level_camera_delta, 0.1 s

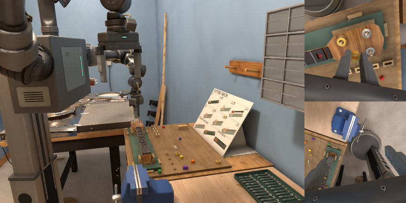R -92 74 646, 0 100 0, -73 0 -68, 110. L -112 403 1314, 0 100 0, 32 0 95, 19. Base. Camera 1417, -1 23 97, 100 4 0

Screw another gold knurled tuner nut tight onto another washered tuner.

R500500500 L475504523500469500481 B500500500
